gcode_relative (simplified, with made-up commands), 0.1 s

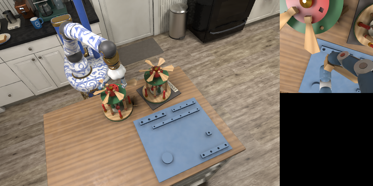R 529 217 311, -2 8 -100, 16 98 7, 78, tips 0 -115 124, 12 5 147, -11 5 147. Base. Camera 1168 137 1033, -59 16 -79, 37 93 -8

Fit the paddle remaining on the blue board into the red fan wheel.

G91 G1 X-11.4 Y-4.5 Z6.7 A0.6 B-0.3 C6.2 S62.7
